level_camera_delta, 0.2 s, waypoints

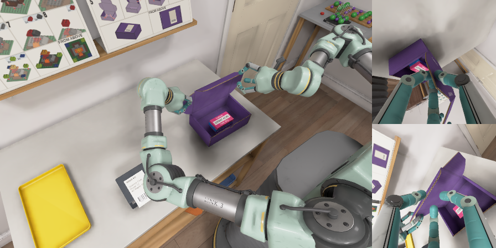R 233 549 624, -50 56 66, 31 83 -46, 30, tips 0 -26 146, 18 11 146, -18 10 146. L 11 650 581, 45 77 45, -61 -11 79, 0, tips 0 9 146, 6 -5 145, -5 -4 146. Base. Camera 1624, 2 80 59, 100 -2 0

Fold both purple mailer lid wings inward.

R549500545466493495506t500500500i504502500m496502500 L500501500500500500510t500483490i481512485m519513485 B500500500
